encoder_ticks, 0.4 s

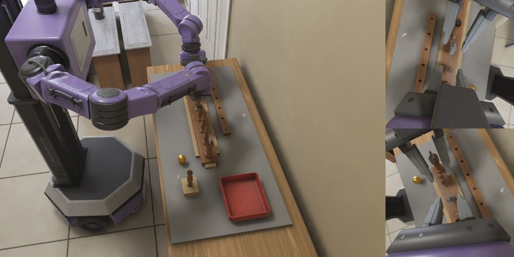R joints 103 43 66 96 104 59 -61, 537 -92 121, 4 50 -87, 100 -9 0, 35. L joints 83 30 90 92 75 71 137, 528 -13 118, 6 -47 -88, -99 -13 0, 36. Torso joints 638. Base. Camera 487 -1022 988, 2 66 -75, 100 -3 0
3215,2537,2796,3140,3231,2719,1351,35,2997,2391,3071,3098,2905,2858,3608,36,638,0,0,2048

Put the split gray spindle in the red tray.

3191,2514,2793,3127,3224,2690,1362,35,2977,2369,3062,3076,2895,2836,3615,36,638,0,0,2048
